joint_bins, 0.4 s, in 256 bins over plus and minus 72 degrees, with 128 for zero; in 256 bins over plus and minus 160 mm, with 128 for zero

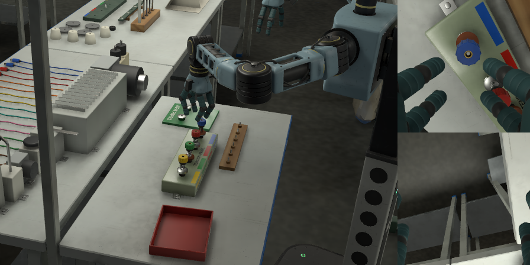R joints 112 55 -94 111 -73 98 148, 426 -205 285, 0 0 -100, 0 100 0, 112, tips 19 -66 131, 19 66 131, -19 66 131, -19 -66 131. L joints 76 69 -80 109 -96 89 -158, 447 306 133, 0 0 -100, -95 31 0, 34, tips 19 25 131, 19 -25 131, -19 -25 131, -19 25 131. Torso joints 750. Base. Camera -331 1830 981, 40 -79 -47, -88 -48 6

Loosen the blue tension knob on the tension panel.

128 128 128 128 128 128 128 255 128 128 128 128 128 128 128 128 128 128 128 128 124 127 126 127 124 122 115 49 128 124 128 128 136 128 128 136 128 128 120 128 128 128 128 128
